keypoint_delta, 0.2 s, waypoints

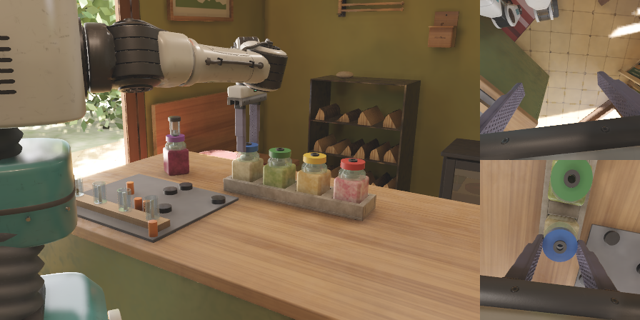R 22 307 1261, 1 100 0, -53 0 -85, 57. L -668 149 839, 0 100 0, -94 0 -34, 128. Base. Camera 439, 0 27 96, 100 0 0

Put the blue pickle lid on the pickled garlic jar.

R499502500532500491467500511 L500500500 B500500500
